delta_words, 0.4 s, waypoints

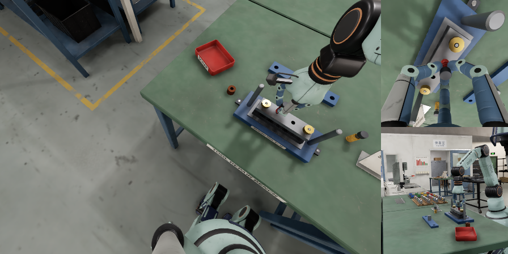R 280 431 232, -1 100 0, 61 0 79, 12, tips 0 -13 146, 13 7 146, -12 7 146. Base. Camera 534, 0 93 36, 100 0 0

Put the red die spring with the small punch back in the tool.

R left 2 down 2 near 4 close 12t500507497i490495495m509496495 B500500500
